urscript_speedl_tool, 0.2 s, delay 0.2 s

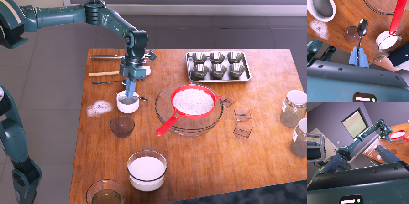R -478 951 1097, 49 7 87, 81 35 -48, 110. L -69 1245 1341, -14 95 -27, 47 -18 -87, 6. Camera 1442, 1 69 72, 100 -1 0

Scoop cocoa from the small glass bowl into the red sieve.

speedl(in_tool([0.000, 0.000, 0.000, 0.00, 0.00, 0.00]), a=5) # right
rq_move(0) # right
speedl(in_tool([-0.085, -0.010, 0.149, 0.29, -0.28, 0.22]), a=5) # left
rq_move(255) # left
